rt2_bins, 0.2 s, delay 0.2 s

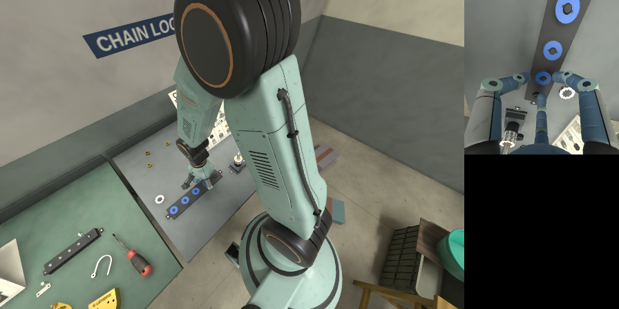R 323 23 46, -1 0 -100, 97 -23 -1, 42, tips 0 -29 146, 25 14 147, -25 14 147. Base. Camera 23 159 672, 41 -41 -82, -71 -71 0

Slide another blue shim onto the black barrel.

0 130 127 120 128 128 128 180 128 128 128 128 128 128 128 128 128 128 128 128
